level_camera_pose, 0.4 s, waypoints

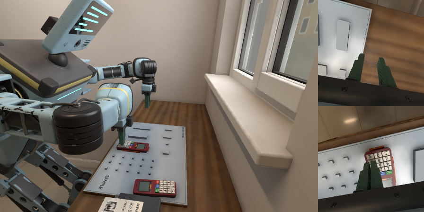R -137 407 673, 0 100 0, 12 0 99, 3. L -49 343 963, 0 100 0, 12 0 99, 28. Base. Camera 460, 2 34 94, 100 -4 0
R466602418500600500512500599003 L488586491500600500512500599028 B500500500

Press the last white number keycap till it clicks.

R472591404500600500512500599050 L488584491500600500512500599081
